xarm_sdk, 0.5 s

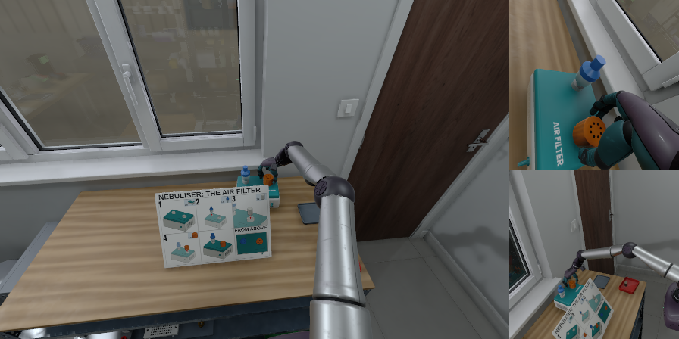R 799 -10 982, 0 -1 -100, 72 69 -1, 56, tips 15 11 124, 24 83 125, 7 82 125, -10 40 66, -22 39 59. Base. Camera 30 143 1693, 76 -9 -64, -11 -99 0
arm.set_servo_cartesian([799.0, -9.9, 982.5, -179.6, 0.3, 134.0])
arm.set_gripper_position(499)
arm.move_thumb(14.7, 11.1, 124.2)
arm.move_index(24.1, 82.8, 125.5)
arm.move_middle(6.6, 82.2, 125.2)
arm.move_ring(-9.6, 39.9, 65.8)
arm.move_little(-21.6, 38.9, 59.4)
base.move(0.0, 0.0, 0.0)

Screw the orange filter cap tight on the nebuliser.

arm.set_servo_cartesian([798.0, -11.9, 982.5, -180.0, -0.1, 135.5])
arm.set_gripper_position(483)
arm.move_thumb(14.7, 13.8, 124.2)
arm.move_index(24.1, 80.3, 125.5)
arm.move_middle(6.6, 79.6, 125.2)
arm.move_ring(-9.7, 39.9, 65.7)
arm.move_little(-21.5, 38.8, 59.4)
base.move(-0.1, -0.1, 0.0)
